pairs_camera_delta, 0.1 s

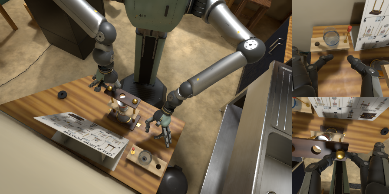R -175 -46 809, -9 46 89, -95 -29 5, 18, tips 0 -19 144, 23 90 139, 0 17 146, -23 93 137. L 32 192 880, -45 79 41, -79 -57 22, 35, tips 0 27 144, 23 -102 129, 0 -26 147, -23 -102 129. Base. Camera 1039, 9 -46 -89

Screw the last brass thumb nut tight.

R: position x=+1 y=+0 z=-1 rotation rx=-2.7 ry=+12.0 rz=+22.9 grip=-15 thumb thumb_x=+0 thumb_y=+32 thumb_z=-17 index index_x=+0 index_y=-1 index_z=+0 middle middle_x=+0 middle_y=-46 middle_z=-32 ring ring_x=+0 ring_y=-7 ring_z=+4 | L: position x=+0 y=+0 z=+0 rotation rx=+0.0 ry=+0.1 rz=+0.0 grip=+1 thumb thumb_x=+0 thumb_y=+1 thumb_z=+0 index index_x=+0 index_y=+0 index_z=+0 middle middle_x=+0 middle_y=+0 middle_z=-1 ring ring_x=+0 ring_y=+0 ring_z=+1 | base forward=+0 left=+0 turn_left=+0.0
